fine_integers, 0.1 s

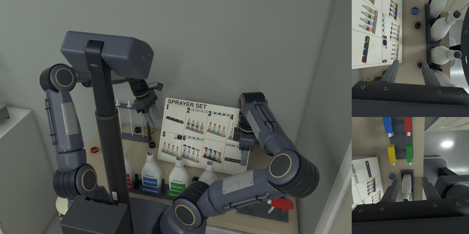R 299 -330 1136, 0 0 -100, -100 -4 0, 52. L 468 54 1113, -5 -37 -93, -99 12 0, 52. Base. Camera -577 -304 1891, 80 20 -57, 24 -97 -1
29871,-32954,113645,-22675,21727,-15,5214,46769,5357,111274,18755,-21250,3561,5177,0,0,0

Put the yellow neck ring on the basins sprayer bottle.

29864,-32952,113648,-22679,21731,-21,5214,48947,7393,111389,21099,-18667,4559,5177,9,7,1
